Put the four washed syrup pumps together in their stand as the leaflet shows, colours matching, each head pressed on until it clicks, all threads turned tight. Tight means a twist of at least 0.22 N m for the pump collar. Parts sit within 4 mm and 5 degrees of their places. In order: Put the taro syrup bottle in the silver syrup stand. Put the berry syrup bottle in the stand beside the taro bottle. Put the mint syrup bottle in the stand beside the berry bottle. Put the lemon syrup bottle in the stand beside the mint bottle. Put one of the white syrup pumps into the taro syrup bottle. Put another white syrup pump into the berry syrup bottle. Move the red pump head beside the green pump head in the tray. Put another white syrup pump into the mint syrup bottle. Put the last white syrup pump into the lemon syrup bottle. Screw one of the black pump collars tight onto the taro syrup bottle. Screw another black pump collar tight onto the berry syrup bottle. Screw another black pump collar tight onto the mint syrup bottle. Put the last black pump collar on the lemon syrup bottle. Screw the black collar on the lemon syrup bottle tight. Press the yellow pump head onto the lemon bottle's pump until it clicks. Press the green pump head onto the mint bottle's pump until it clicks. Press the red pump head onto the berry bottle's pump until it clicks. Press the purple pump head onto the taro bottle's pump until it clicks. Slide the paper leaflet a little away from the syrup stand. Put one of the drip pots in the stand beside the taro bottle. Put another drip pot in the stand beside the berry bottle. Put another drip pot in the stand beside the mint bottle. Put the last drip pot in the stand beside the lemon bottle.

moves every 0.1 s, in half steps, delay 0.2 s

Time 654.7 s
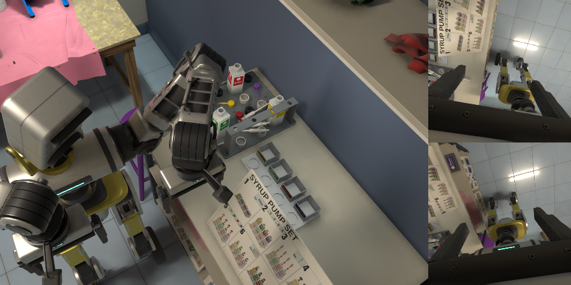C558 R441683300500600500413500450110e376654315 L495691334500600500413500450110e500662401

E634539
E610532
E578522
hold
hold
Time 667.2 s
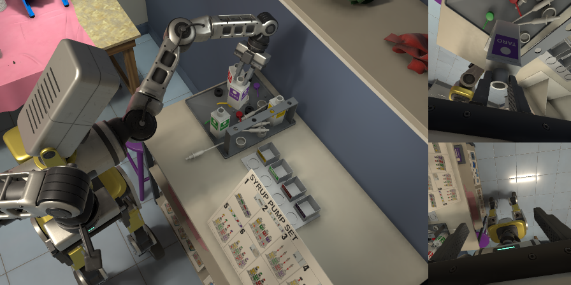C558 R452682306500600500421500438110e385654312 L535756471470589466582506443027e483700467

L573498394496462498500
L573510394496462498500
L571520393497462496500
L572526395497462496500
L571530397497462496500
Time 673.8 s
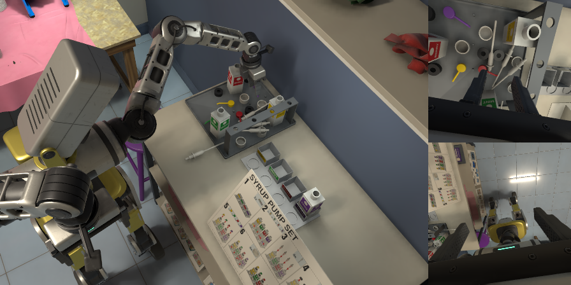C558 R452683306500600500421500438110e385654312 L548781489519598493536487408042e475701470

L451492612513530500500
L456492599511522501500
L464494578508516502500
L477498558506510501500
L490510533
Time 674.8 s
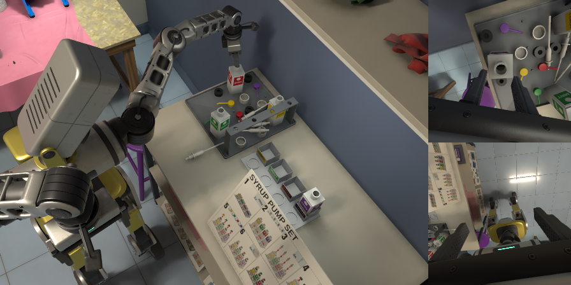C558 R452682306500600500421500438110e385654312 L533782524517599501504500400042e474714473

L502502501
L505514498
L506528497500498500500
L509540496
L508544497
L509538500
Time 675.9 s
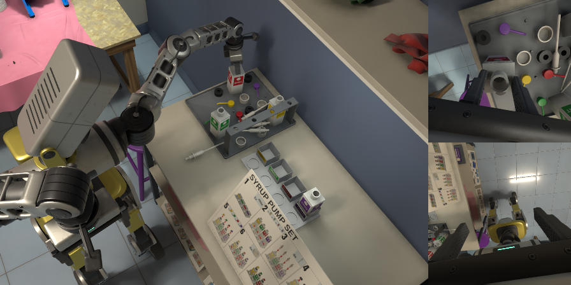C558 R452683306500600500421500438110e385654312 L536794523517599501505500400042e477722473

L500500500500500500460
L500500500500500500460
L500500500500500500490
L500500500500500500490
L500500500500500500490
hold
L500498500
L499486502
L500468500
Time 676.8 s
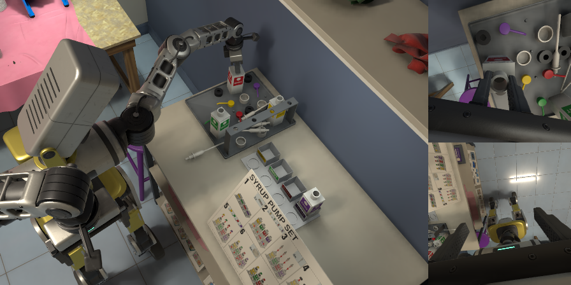C558 R452682306500600500421500438110e385654312 L536794523517599501505500400026e477722473

L502456496e494468499
L504452488e494460499
L511446470500498500500
L519438449501498498500
L527434431503496499500
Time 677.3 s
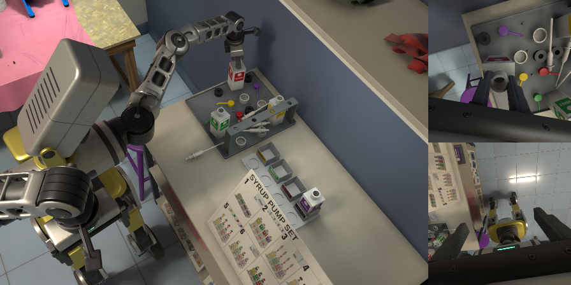C558 R452683306500600500421500438110e385654312 L536785522517599501505500400026e476716473

L535434415502496501500
L540436406502496501500
L540440401502496501500e504434475
L538442400501494498500e510438472
L542446398501494498500
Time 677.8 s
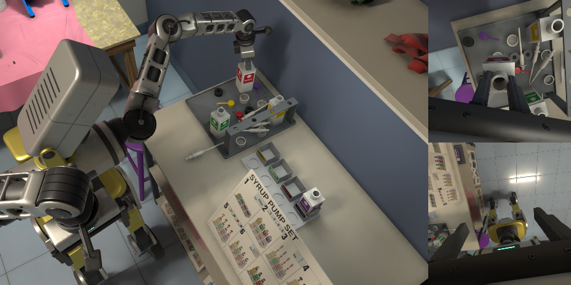C558 R452683306500600500421500438110e385654312 L544768503517599504508503400026e472698470

L543452396500496500500
L543458394500496500500
L544470392500496500500
L545482391498496499500
L546498389496496498500e546482468
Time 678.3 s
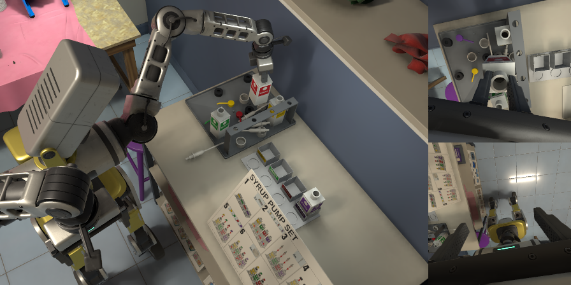C558 R452682306500600500421500438110e385654312 L555755476516598507513505401026e476685462

L547512387496496498500
L546524389498494499500
L545532391498496499500
L544538392496496498500
L544540392496496498500e565522462
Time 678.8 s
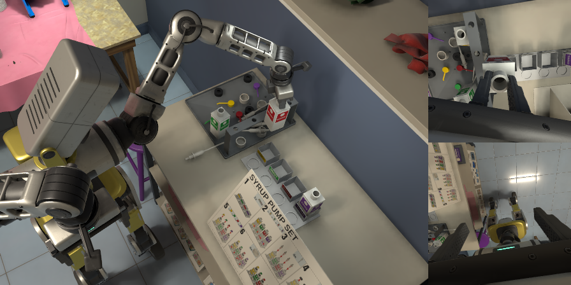C558 R452683306500600500421500438110e385654312 L567755446516598506518503402026e489681453

L543542394496496498500e568528456
L543544394498496499500e566536455
L539542403498496499500e562542458
L535540415496496498500e553540458
L528534433
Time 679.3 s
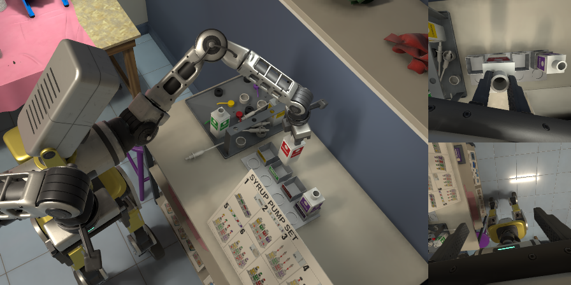C558 R452683306500600500421500438110e385654312 L579766417517598505521502402026e507688442

L521528450498498499500
L513524471
L506526489
L501518498
hold
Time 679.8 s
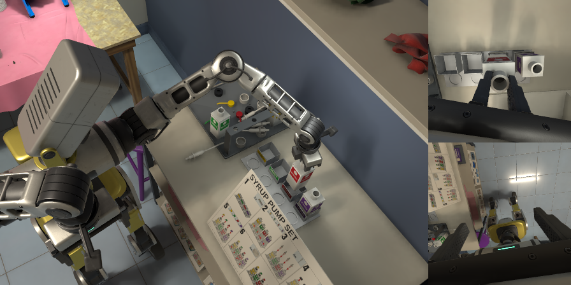C558 R452683306500600500421500438110e385654312 L585775401517599505524500403026e517696433

L500500500
hold
hold
L501512503
L501528503
L502544501
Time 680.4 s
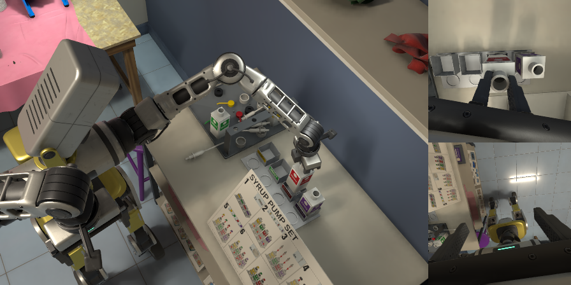C558 R452683306500600500421500438110e385654312 L585778401517598504524500403026e518697433

L502550501
L500546500
L500540500
L500532500
L500524500e506506492
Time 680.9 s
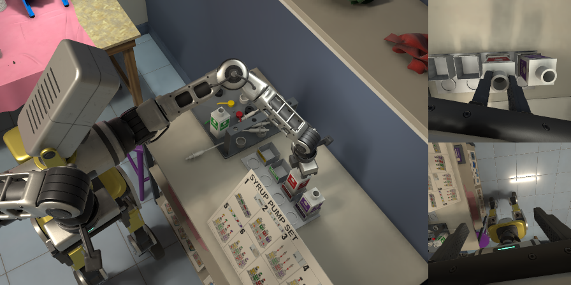C558 R452683306500600500421500438110e385654312 L585788401517598504524500403026e520702432

L500512500
L500504500
hold
hold
L500500500
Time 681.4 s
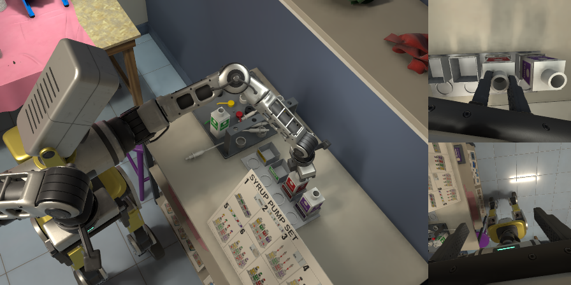C558 R452683306500600500421500438110e385654312 L585793401517598504524500403026e522704430

hold
hold
hold
L500502500500500500512
hold
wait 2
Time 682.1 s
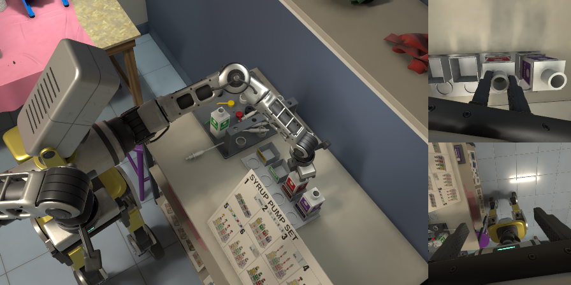C558 R452682306500600500421500438110e385654312 L585793401517598504524500403029e522704431

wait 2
L500496500
L498484499
L494472499
L487466503500504500500
L480464512501506503500
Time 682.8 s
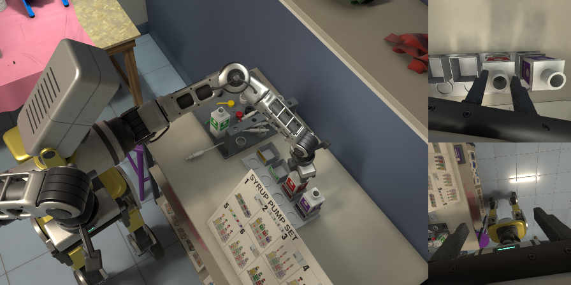C558 R452683306500600500421500438110e385654312 L585792401517598504524500403038e521704431

L462462530502512505500
L447464547503520508500e458458541
L428472564503528513500e448446540
L418478579503532515500e439444540
L412484587503534515500e434448540
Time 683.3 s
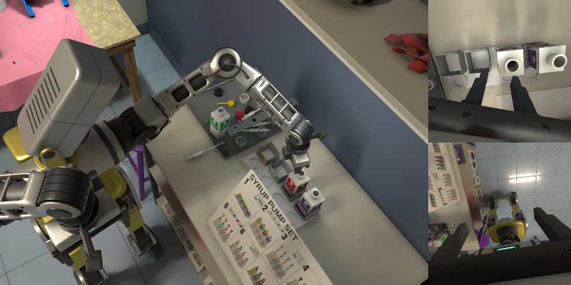C558 R452683306500600500421500438110e385654312 L578782407514599503515501401038e514696439

L411488589503536515500
L411490589503536515500
L411490589505536516500
L411490589505536516500
L413492590503536515500
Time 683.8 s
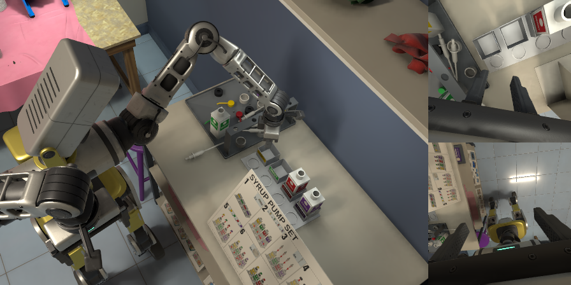C558 R452683306500600500421500438110e385654312 L555778429503600503483503401038e497684450

L413494590503536515500
L414496588504534513500e438482515
L423498579504530513500
L434502567503526511500
L451508551503520508500
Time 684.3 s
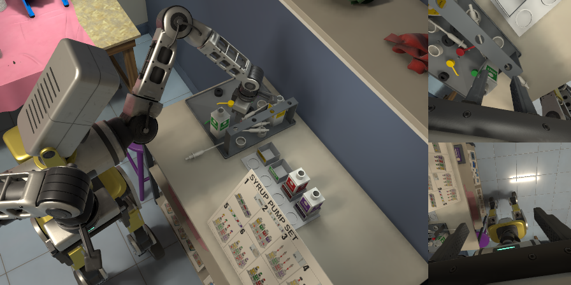C558 R452682306500600500421500438110e385654312 L532776452492599507452502412038e478679457

L466514536503514506500
L481522519
L492526507501502503500
L499516502
hold
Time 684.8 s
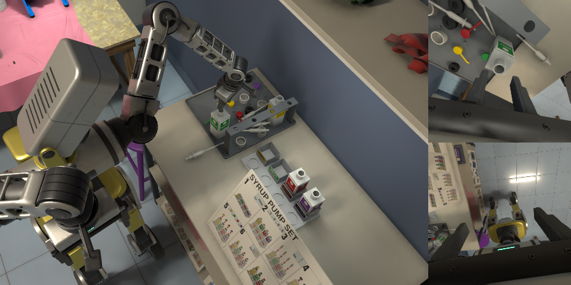C558 R452682306500600500421500438110e385654312 L519779465487599511439500421038e471679459

L500500500
hold
L500504500500500500504
L497518501
L495534502
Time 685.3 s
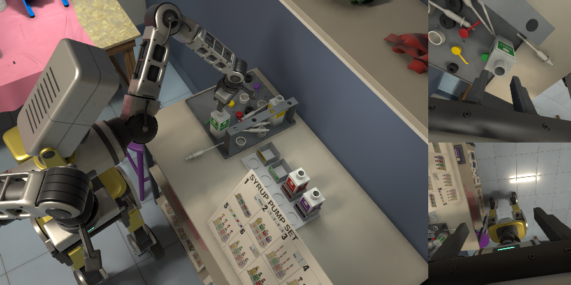C558 R452682306500600500421500438110e385653312 L519781465486598511439500421038e472680460

L494544503500498500500
L493544505
L495538504
L496528503
hold
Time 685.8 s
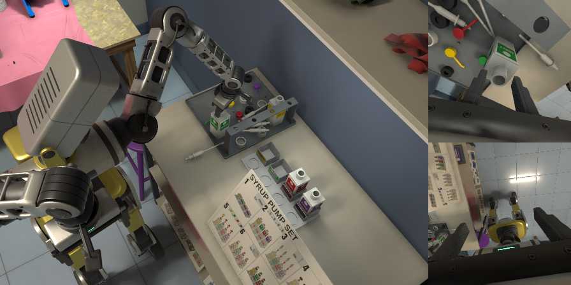C558 R452682306500600500421500438110e385653312 L518791466486598510439500421042e476683461

L499504502
hold
L500500500
L500500500500500500460
L500500500500500500460
L500500500500500500467
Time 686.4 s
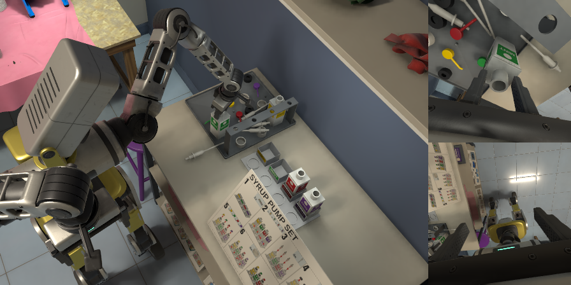C558 R452683306500600500421500438110e385653312 L517794466486598510439500421042e478685462

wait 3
L500496500
L500480500
L500462500
L504450497503500504500
L512444495505502507500
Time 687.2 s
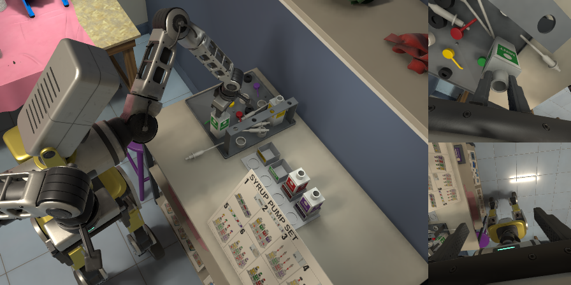C558 R452683306500600500421500438110e385654312 L518792466486598511439500421026e477684461

L526430489509502514500
L539416482515502519500
L548406473519504519500
L556404466519506516500
L563410456515506515500e552484457
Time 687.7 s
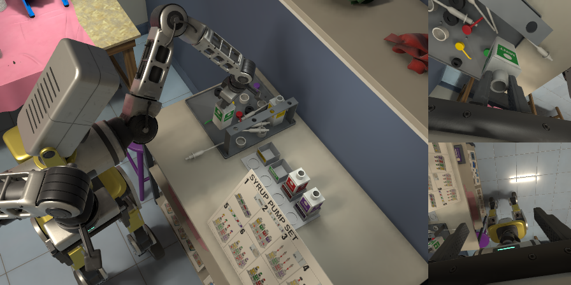C558 R452682306500600500421500438110e385653312 L522775464477596518438500421026e478678457

L571426445509508509500e558494458
L581454431502508501500
L588482422494506495500
L590510418488506489500
L590534418484506487500e564546481
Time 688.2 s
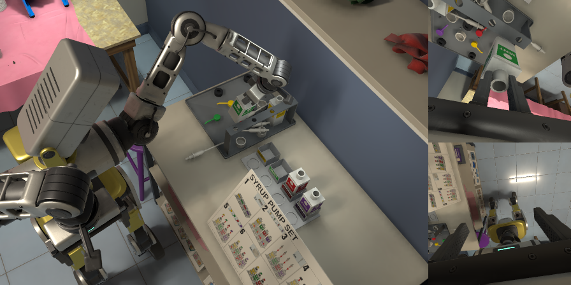C558 R452683306500600500421500438110e385654312 L540754451470591530433502426026e491676447

L588552422485506485500e565552479
L583562426485504485500e562560480
L574564435487504486500e552562482
L564562445489504487500e546560481
L550552456489504490500e532548485
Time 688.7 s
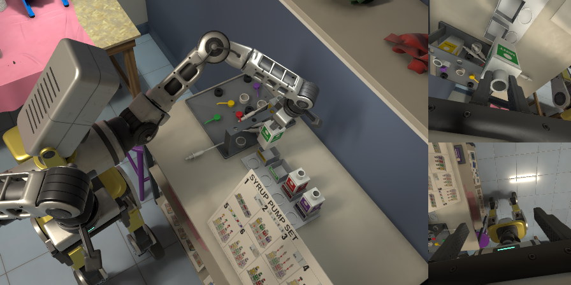C558 R452683306500600500421500438110e385653312 L563762429481596519430500429026e509688441

L535542471493502492500
L519534485
L507528495
L503516499
hold
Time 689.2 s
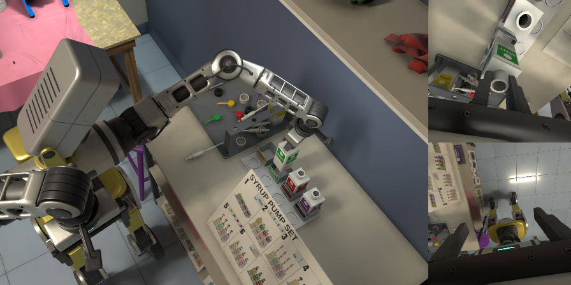C558 R452683306500600500421500438110e385654312 L575775419488598513428500431026e517700437

L500500500
hold
L500504500
L498516499
L496532498499500502500
L496544498
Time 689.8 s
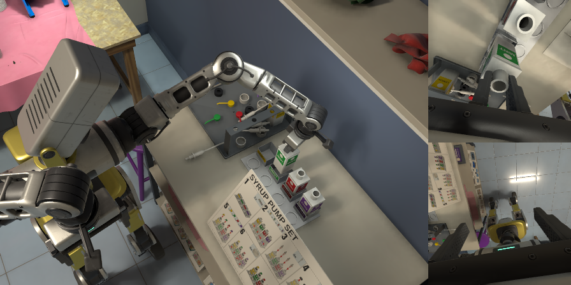C558 R452682306500600500421500438110e385654312 L575778419488598513428500431026e517702437

L500550500
L501546498
L500538500
L500528500
L500520500
